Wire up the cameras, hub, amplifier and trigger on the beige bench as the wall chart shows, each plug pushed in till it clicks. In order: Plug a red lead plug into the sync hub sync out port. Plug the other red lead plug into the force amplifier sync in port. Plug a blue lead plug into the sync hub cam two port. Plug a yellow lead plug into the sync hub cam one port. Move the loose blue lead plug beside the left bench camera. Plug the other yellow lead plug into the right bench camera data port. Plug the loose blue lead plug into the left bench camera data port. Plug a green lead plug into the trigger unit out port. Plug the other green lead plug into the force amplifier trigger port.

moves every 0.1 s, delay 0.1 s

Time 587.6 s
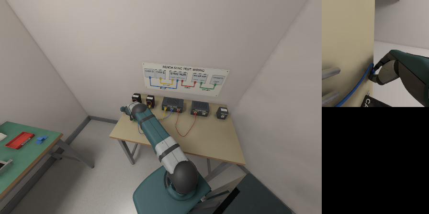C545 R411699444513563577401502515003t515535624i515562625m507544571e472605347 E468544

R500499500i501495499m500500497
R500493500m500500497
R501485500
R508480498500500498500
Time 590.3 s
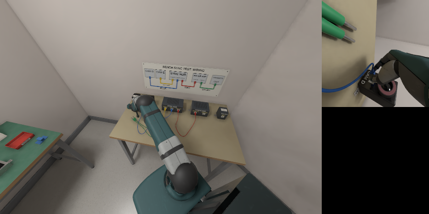C545 R430691446521561576402510519003t515535624i516562625m507544566e480592348 E468544

R501501506
R501500504
R501499504
R501499504
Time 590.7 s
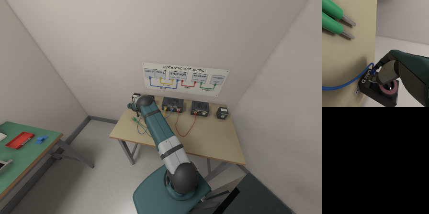C545 R430691448521561576402510520003t515535624i516562625m507544566e480593349 E468544

R501500503500500500500
R502500503
Rt500506498i500494498
Rt500507498i500492498m500501499
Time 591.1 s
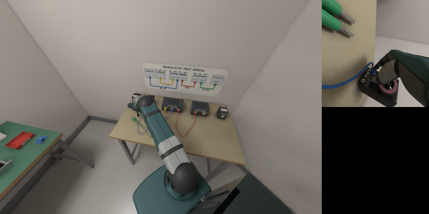C545 R431691449522561576403510520003t516535624i516562625m507544566e480594349 E468544

Rt500506498i500494498m500501498
Rt500507498i501493498
R500500501t500505498i501494498
R499499502498502502500t500507498i501493498
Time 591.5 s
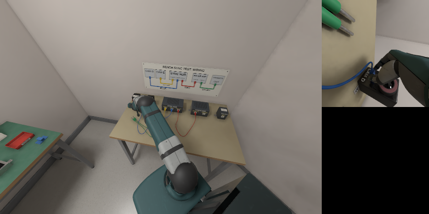C545 R431691450522561576403510520003t516535624i515562625m507545565e480594349 E468544

R499498504496504503500t500508498i501492498m500500499
R500497505496503502500t500510497i501490497
R501496505t500512496i502488496
R502496505500501501500t500513496i502486496
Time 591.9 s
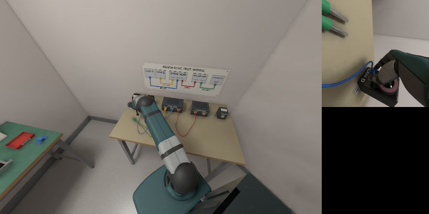C545 R431690451523565572403508523003t517535624i515561625m507545564e480594350 E468544

R504498504t500515495i503485495
R504500503t500516494i503483494m500500499
R504502503
R503503504i502482493
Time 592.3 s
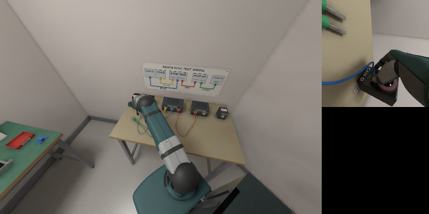C545 R431690451523565572403508524002t517536624i516562625m507545563e481594350 E468544

R502503504t500515495
R501501503500500500500
R501499502
hold
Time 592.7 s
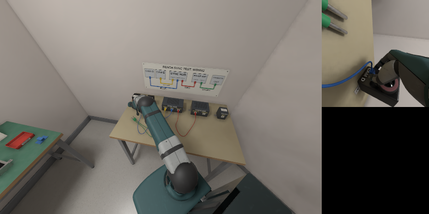C545 R431691451523565572403508524002t516535624i516561625m507545563e481595350 E468544

hold
hold
R502499504t501525489i505475489
R502499506t502531485i506470485
R503499507t502532485i506469485
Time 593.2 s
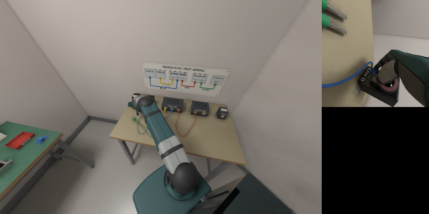C545 R431690451523565572403508524002t516535624i516560625m507545563e481595350 E468544

R503499508500501500500i506469484
R503498509
R503499509
R503500509
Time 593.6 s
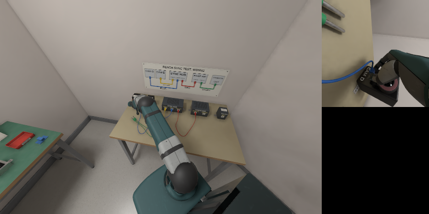C545 R431690453523566572403508524001t517536624i516560625m507545563e481596350 E468544

R502500509t501532485i505470485
R502499508
R502497507
R503496507
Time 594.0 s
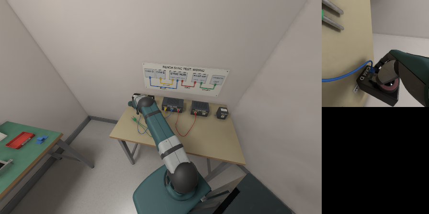C545 R431690454524566572403508524001t518536624i516560625m507545563e481596351 E468544

R505496507
R506498507
R506500507
R504501508
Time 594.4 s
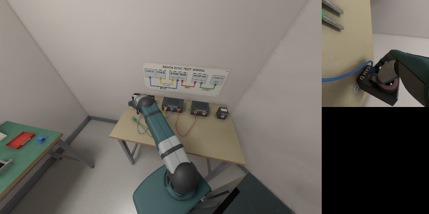C545 R432690453524566571403509524001t518536624i516560625m507545563e481596351 E468544

R503502508
R503500507
R503499508
R503498508
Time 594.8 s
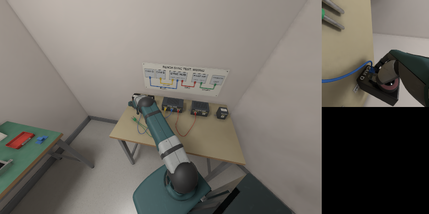C545 R431690454524566572403508524001t518536624i516560625m507545563e481596351 E468544

hold
hold
R502500504
R501501500
R501501499501500500500
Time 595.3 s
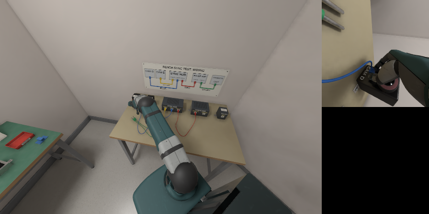C545 R431690453523566572403508524001t518536624i516560625m507545563e481596350 E468544

R501500499
hold
R501500499500500500500t503529486i505472487
Rt502522491i504478492m499501499
R500500500t501516494i502484494
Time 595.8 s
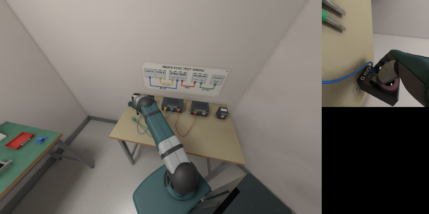C545 R431690452523565572403508524001t517536624i516561625m507545563e481595350 E468544

Rt502519492i502481492
Rt502523491i502477490
R501499500t502515495i503485495
Rt501505499i501495499
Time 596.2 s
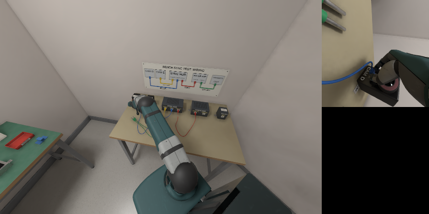C545 R431690452523565572403508524002t516536624i516561625m506546562e481596350 E468544

Rt500499500i500501500
Rt500497500i500503500
R501500500t500496500i500504500
hold
Rt500497500m500500501
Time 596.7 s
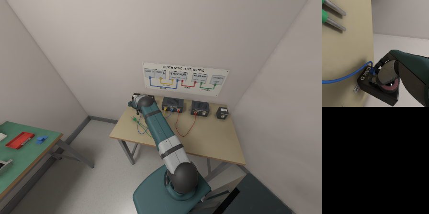C545 R431690452523565572403508524007t516533624i516564625m506546562e481595350 E468544

Rt500497500i500499500m500499505
Rt499498500m500500507
Ri499499500m500499505
Rm500497505
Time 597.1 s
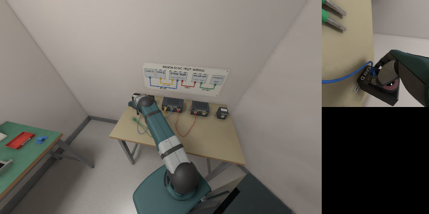C545 R431690452523565572403508524011t516529624i516565625m506545567e481595350 E468544

Rm500498505
Rm500500505
hold
Rm500500502
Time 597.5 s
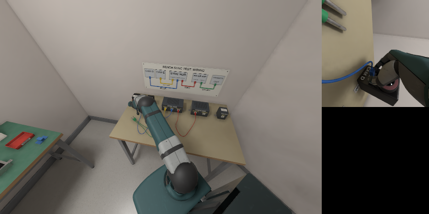C545 R431690452523565572403508524010t515529624i515565626m506543572e481595350 E468544

Rt500501500i500498500m500500502
Rt500505499i501494499m500499500
R500501500t500501500i500499500m500500501
R499501498i500499500
R498500495
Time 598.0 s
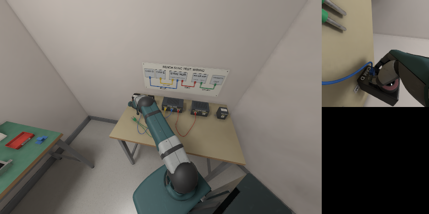C545 R431690452523565572403508524006t516532624i515563625m506543574e481596350 E468544

hold
hold
R500500500500500500500
Rt500504500i501494500
hold
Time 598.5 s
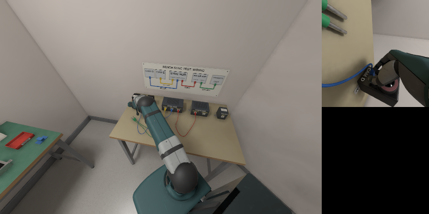C545 R431690451523565572403508523007t515530624i515563626m506543574e480595350 E468544

Rt499504500i500496500
Rt500501500i500496499
Rt500507498i501490497m500500498
Rt502514495i503484494m500500497
Rt502518493i504480492
Rm500500497
Rt502518494m500500497
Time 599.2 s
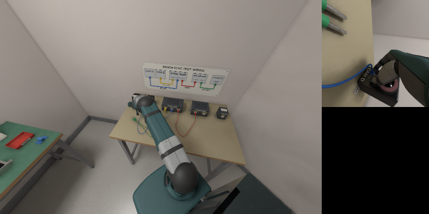C545 R431690451523565572403508523002t516534624i516559626m506543572e480595350 E468544

Rt501518494m500500497
Rm500500497
hold
Rm500500497
hold
Rm500500497
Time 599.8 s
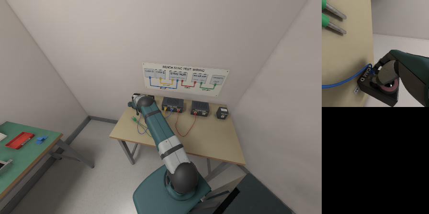C545 R431690451523565572403507524002t516534624i518559626m506543567e480595350 E468544

R500501498
R500501497
Rt502518494m500501498
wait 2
Rt501509498i500490497
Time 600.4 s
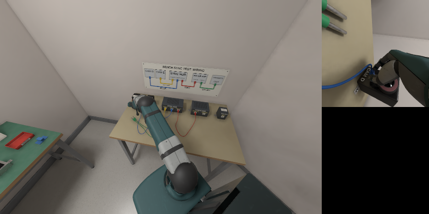C545 R431690451523565573403507524003t516534624i518559626m506544563e480595349 E468544

Rt499500500i500499500m500499501
Rt500498500i500502500
Rt501496500i501504500
Rt501496499
R500499500
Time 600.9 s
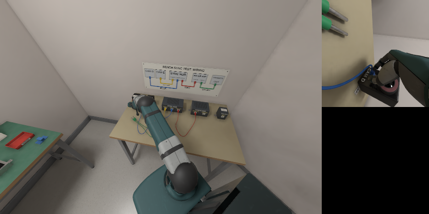C545 R431691450523565572403508523007t515531624i518563626m506543564e480595349 E468544

Rt500499500i499502500m500500504
Ri498501499m500500506
Rm500501507
Rm500500503
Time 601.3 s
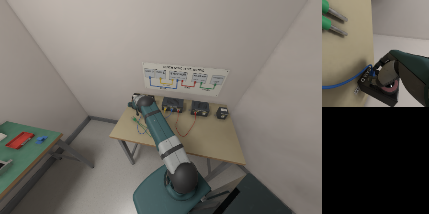C545 R431690451523565572403508523010t515529624i516565626m506543568e480594349 E468544

Ri499500500m500500502
Rm500500502
hold
Rm500500502
Rm500500502
R499497496500499500500t500497500i500503500m500500502
R497491488
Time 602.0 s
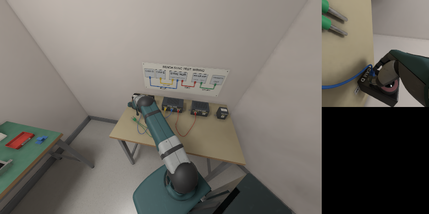C545 R431690450523565572403508523010t516529624i515565625m507543573e480594349 E468544

R496486481499500502500
R496484477496503506500
R499487478492509512500t500499500
R503491480487516519500
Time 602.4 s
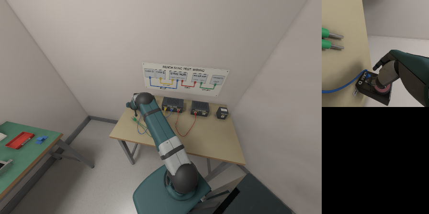C545 R429685442520569569403503525014t515526624i515568625m507543574e480586346 E468544

R507495482484520523500
R508497484484523525500
R509499485483524526500
R509500485483524526500
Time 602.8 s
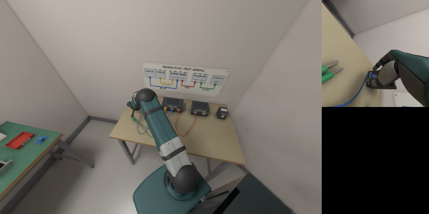C545 R431684434511588547418481554015t515526624i515568625m507543574e482579343 E468544

R510501484484524526500
R510502484484525526500
R510503484484525526500
R511505484484525526500
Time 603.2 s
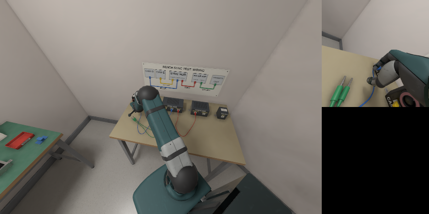C545 R435684426488596524452473584015t515526624i515568625m507543574e485574342 E468544

R511507483484525525500
R511507483484525525500
R510507483486523524500
R509507485488521521500
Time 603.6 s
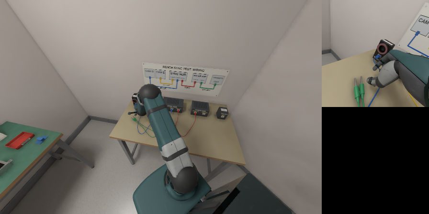C545 R438687420463592512489482598015t515526624i515568625m507543574e487572342 E468544

R507506488490517517500
R505504492493512512500
R503503495496507507500
R501501498498503503500
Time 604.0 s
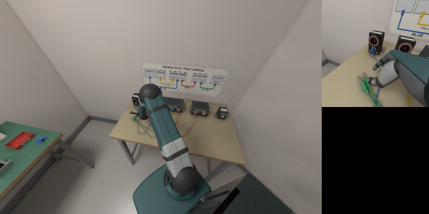C545 R440689414443581511517499599015t515526624i515568625m507543574e488571342 E468544

hold
hold
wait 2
R496504494501501504500t500499500i500501500
R491508488502503509500
